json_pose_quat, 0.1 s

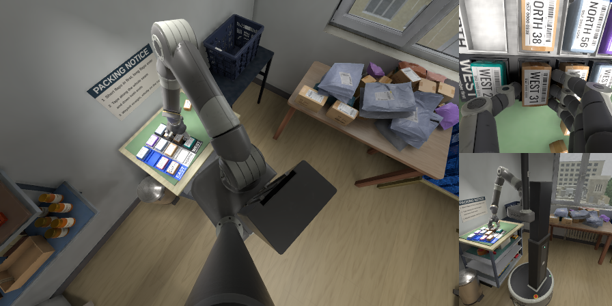R 571 54 60, 12 10 -99, 91 38 15, 51, tips 0 -38 176, 30 36 178, 0 35 178, -30 35 178. Base. Camera -18 120 984, 27 -24 -93, -66 -75 0
{"arm": {"position": [0.571, 0.054, 0.060], "rotation": [0.024, 0.552, 0.830, 0.077], "gripper": 0.051, "thumb": [0.000, -0.038, 0.176], "index": [0.030, 0.036, 0.178], "middle": [0.000, 0.035, 0.178], "ring": [-0.030, 0.035, 0.178]}, "base": [0.000, 0.000, 0.000]}

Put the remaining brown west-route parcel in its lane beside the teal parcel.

{"arm": {"gripper": 0.056, "thumb": [0.000, -0.040, 0.176], "index": [0.030, 0.038, 0.178], "middle": [0.000, 0.038, 0.178], "ring": [-0.030, 0.038, 0.178]}}
